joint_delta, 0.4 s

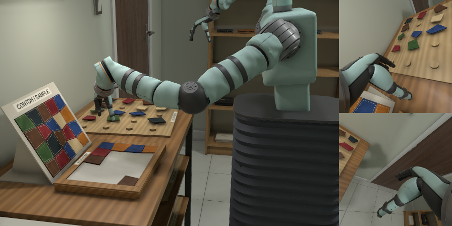R joints 32 142 -25 140 102 -51 90, 361 -376 275, 0 0 -100, 91 -42 0, 81, tips 13 -10 103, 18 89 104, 3 90 105. L joints 52 42 -25 74 95 -82 10, 604 219 81, -11 -12 -99, -79 61 2, 51, tips 13 4 105, 12 -82 105, 6 -36 62. Torso joints 250. Base. Camera 146 1393 486, 19 -93 -30, -98 -20 0

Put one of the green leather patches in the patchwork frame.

R501500498500500501499500 L619354456328511483269501t499501500i500500500m500500500 B500500500
